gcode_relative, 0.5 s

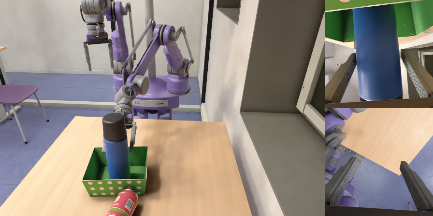R 440 -140 328, 0 1 -100, 43 -90 -1, 80. L 743 -9 136, 90 6 -42, -7 100 0, 80. Camera 1368 196 634, -88 -7 -47, -8 100 0

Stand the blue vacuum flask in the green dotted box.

T2 G91 G1 X-75.1 Y-6.2 Z44.8
